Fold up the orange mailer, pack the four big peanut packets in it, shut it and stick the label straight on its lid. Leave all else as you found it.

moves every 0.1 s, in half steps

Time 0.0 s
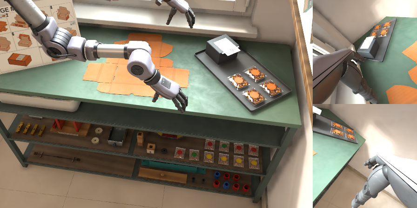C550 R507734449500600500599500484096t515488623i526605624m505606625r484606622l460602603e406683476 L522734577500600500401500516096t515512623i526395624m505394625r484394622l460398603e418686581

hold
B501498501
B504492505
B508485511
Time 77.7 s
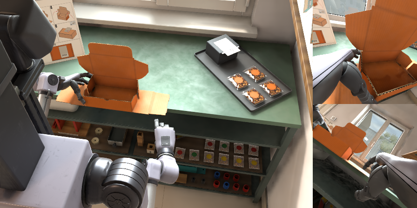C550 R497769440496564576496424564045t515506624i524587625m505544574r489540566l473538559e482757309 L419760488569571485483496402096t512520618i529370609m505365614r484393620l459391598e379748393

hold
Rt500499500i500501500m500500501
Rt500496501i500505501m500501512r500499505l500500501
Rt500489501i501510501m500512533r500501524l501497514
Rt500485499i501515499m500541547r499527550l499510539
Rt500487498i501510499m500554539r496554551l492543547
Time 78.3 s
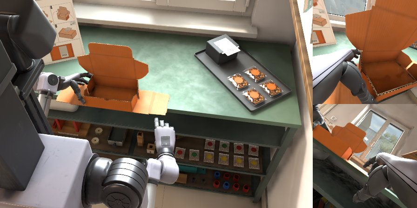C550 R497769440496564576496424564066t515495625i525598626m505555607r489541592l474535576e482757309 L419760488569571485483496402096t512520618i529370609m505365614r484393620l459391598e379748393

Ri501508498m500545518r495564530l487564529
Rm500528503l489551507
Rm500513499r498518498l495526495
Rr499506499
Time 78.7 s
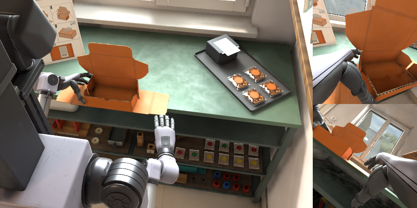C550 R497769440495564576496424564096t515488623i526606624m505604626r484604622l461597605e482757309 L419760488569571485483496402096t512520618i529370609m505365614r484393620l459391598e379748393

Li500496497l500501501
Rm500501500l500502499 Li500497497
Ll500500501
Rl500502499 Li500497497
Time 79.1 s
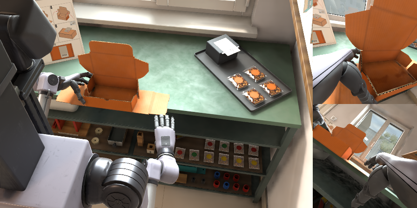C550 R497769440496564576496424564096t515488623i526606624m505606625r484606622l461600604e482757309 L419760488569571485483496402096t512520618i529367606m505365614r484393620l459391598e379748393

Ll500499499
Ll499498498
hold
hold
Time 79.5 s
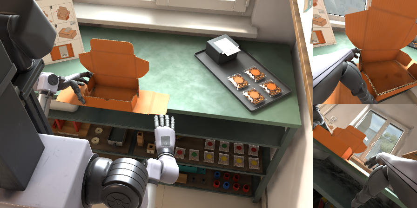C550 R497769440496564576496424564096t515488623i526606624m505606625r484606622l460601603e482757309 L419760488568572485483496402096t512520618i529364604m505365614r484393620l459392599e379748393

hold
hold
R497524494486506499500
R496548496472510499500
R497560506475508499500
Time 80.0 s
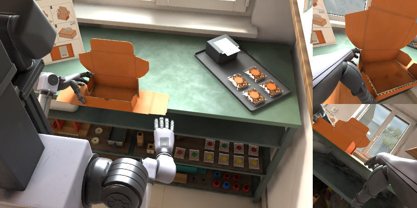C550 R497776440499574568499432574096t515488623i526606624m505606625r484606622l460601603e477758311 L419760488568571485483496402096t512520618i529364604m505365614r484393620l459392599e379748393

R502560517486506499500
R505540530493504498500
R506516540
R509504546
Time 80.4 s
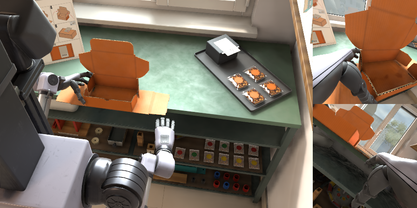C550 R499784448500577564500436577096t515488623i526606624m505606625r484606622l460601603e475760319 L419760488568572485483496402096t512520618i529364604m505365614r484393620l459392599e379748393

R509498543500500500500
R505492530
R503486519
R501490507
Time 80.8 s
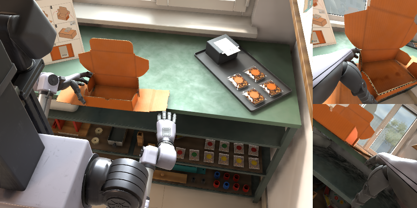C550 R500781454500576564500436576096t515488623i526606624m505606626r484606622l460601603e477760327 L419760488568571486483496402096t513520619i530363603m505365614r484393620l459392599e379748393

Li499504504
Li499507506
Rm500501499
Li499507506
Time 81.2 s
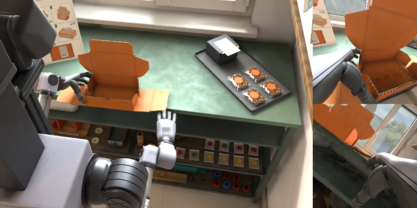C550 R500781454500576565500435576096t515488623i526606624m505606625r484606622l460601603e477760327 L419760488569571486483496401096t513520619i529366606m505365614r484393620l459392599e379748393

Li499507505
Li499506504
Rm500501500
hold
Li501496496m500500501
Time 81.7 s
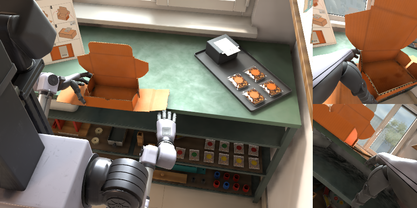C550 R500781454500576565500435576096t515488623i526606624m505607625r484606622l460601603e477760327 L419760488569571486483496401096t513520619i529370608m505365614r484393620l459392599e379748392

hold
Li501495496
Li501494495
Li501494495
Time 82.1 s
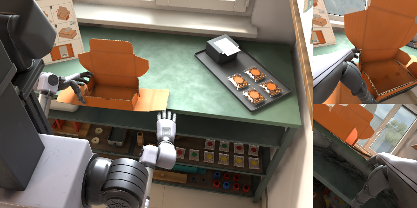C550 R500781454500576564500436576096t515488623i526606624m505607625r484606622l460601603e477760327 L419760488568572486483496402096t513520619i530362602m505365615r484392620l459392599e379748393

Li500497496
hold
Rm500500501
hold
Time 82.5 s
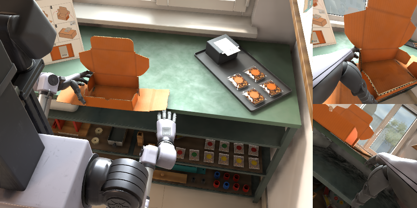C550 R500781454500576564500436576096t515488623i526606624m505607625r484606622l460601603e477760327 L419760488568572486483496402096t513520619i530360599m505365615r484392620l459391599e379748393

hold
hold
Rm500500499 Li500502503
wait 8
L500522492490498501500
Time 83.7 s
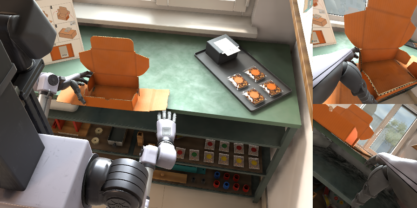C550 R500781454500576564500436576096t515488623i526606624m505606625r484606622l460601603e477760327 L419760488569571486483496401096t513520619i530360600m505365615r484392620l459391599e379748393

Rm500501500 L500522492490494501500
L500524492
L499528490489498499500
L499530490
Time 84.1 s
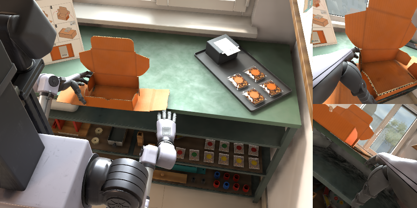C550 R500781454500576564500436576096t515488623i526606624m505607625r484606622l460601603e477760327 L420760488569571488485497401096t512520619i530361600m505365615r484392620l459391598e380749391

L499532487487498498500
hold
R499502496
Ll499498498
L499532490484500501500
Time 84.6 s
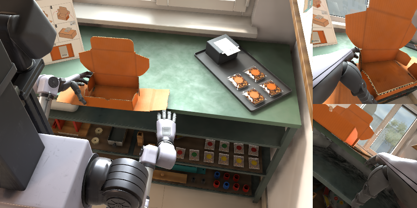C550 R500781454500576564500436576096t515488623i526606624m505607625r484606622l460601603e477760327 L420760488570571489486498401096t512520619i530361600m505365615r484392620l459390598e380749391

hold
hold
R507488502503494500500t500501500i499494501m500498500r500498500
R514476506506488500500t500505501i499491501m500494500r500495500l501497502
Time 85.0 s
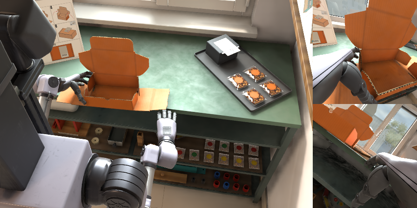C550 R501780455499575566498434575096t515489623i526602625m505605625r484605622l460601603e478760327 L419761488570571488485498401096t512520619i530361600m505365615r484392620l459391598e380749391

R518464511507480502500t500508501i499489501m500491500r501492500l501495503
R512458513507472502500t500510501i499489500m500490500r501490500l502493504
R511456515506466500500t500510500i499489500m500490500r501490499l502493503
R508458515503462500500t500511500i500495500m500490500r501490499l502492503
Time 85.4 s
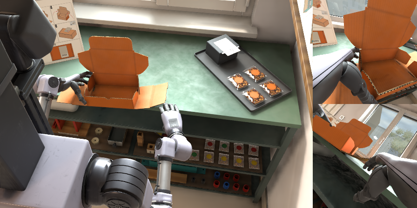C550 R503771459484572567482431570074t515501624i524588625m505592625r485592622l462593607e496759330 L420761488570570489486498401096t513520619i530360600m505365615r484392620l459391598e380749391

R505460514501460501500t500505500i500496500m500495500r500496500l502492502
R501462516500460503500t500505500i500498500m500495500r500496500
R495464515499462501500t500505500i500496500m500499500r500496500
R492464512500462500500t500515500i499492500m500497500
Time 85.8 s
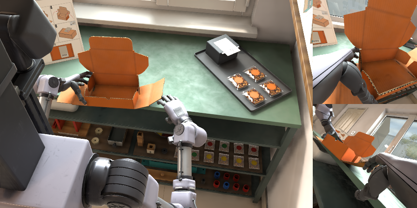C550 R502762463465572560463431562062t515508624i524585625m505586625r486587621l464586609e514752338 L420761488570571489486499401096t513520619i530360600m505365615r484392620l459391598e380749390

R489466512501462501500t501525497i499487499m500495499r500498500
R486466515500462503500t500498500i500502500m500500499
R484468515499460501500m500502500
R481470515499460501500
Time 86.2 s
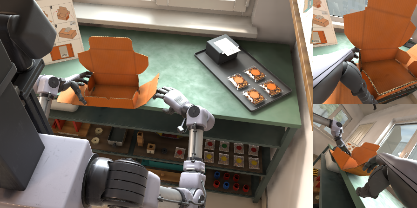C550 R498755466449571548447430548057t515512624i524583625m505585625r486586621l464586609e521747352 L420761488570571489486499401096t513520619i530360600m505365615r484392620l459391598e380749391

R477472516499462501500m500502501
R475474514500464500500i500503500
R485484508500478500500
R494496500i500503500
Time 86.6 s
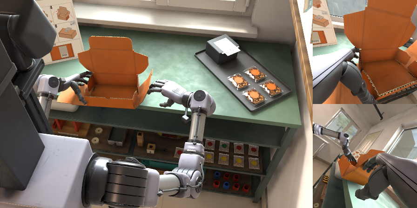C550 R494750469439571536439429536062t515508624i524584625m505586626r486586621l464586609e519742367 L420761489570571489486499401096t512520619i530360600m505365615r484392620l459391598e380749390

hold
Ri500503500
hold
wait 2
R500502494
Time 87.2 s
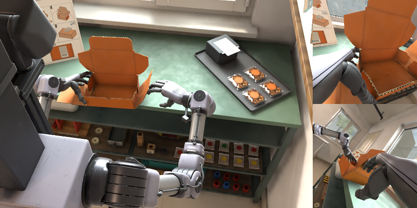C550 R494750469439571536439430536062t515508624i524585626m505586626r486586621l464586609e519742367 L420761488570571489486499401096t512520619i530360600m505365615r484392620l459391598e380749391

hold
hold
hold
R486496505500484500500t500501500i500501500r500498500l500498500
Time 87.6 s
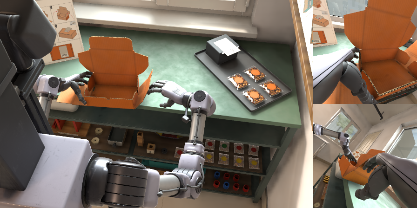C550 R494750468439571535438430536063t515508624i524586626m505586626r486585621l464586609e519742367 L420761488570571489486499401096t512520619i530360600m505365615r484392620l459390598e380749391

R471490515500470500500t500508500i500497500m500498500
R463482522500466500500t501517499i499492500m500495499 L499530490
R464484519500466500500t501525497i499487499m500492499
R462486518500470500500t500495500i500501500m500500499
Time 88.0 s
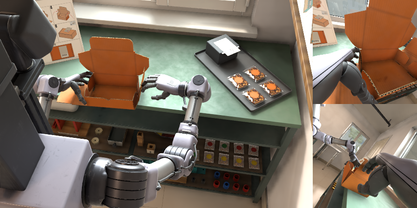C550 R486747473432570519432429518035t516527623i523576625m505579625r486584621l464584609e514734383 L420761488570571489486499401096t512520619i530361600m505365615r484391620l459390598e380749390

R461486519499476499500m500503501
R461492516499484499500m500506501
R461496514
R464502511500498500500i500503500m500501500
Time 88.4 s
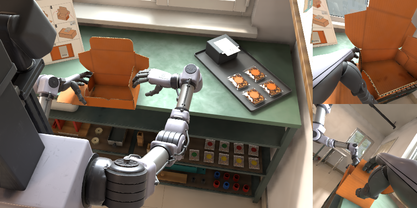C550 R478745477430571512430429511057t515511624i524582626m505585626r486584621l464584609e507727394 L420761488570571489486498401096t512520619i530361600m505365615r484391620l458390598e380749390

R467506511m500499500
R465510512i500503500
R467512511499500499500i500504500
R470514508
